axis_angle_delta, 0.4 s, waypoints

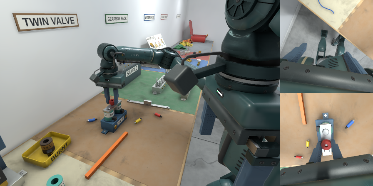R 511 -272 119, -1 0 -100, 97 -23 0, 26. L 256 134 258, 0 0 -100, 0 -100 0, 110. Base. Camera 377 313 453, 2 -89 -45, -100 -3 0

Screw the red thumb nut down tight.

right position: -0.1 0.0 0.0; rotation: -0.01 0.00 -1.00 52.2; gripper: 1.7
left position: 0.0 0.0 0.0
base: 0.0 0.0 0.0
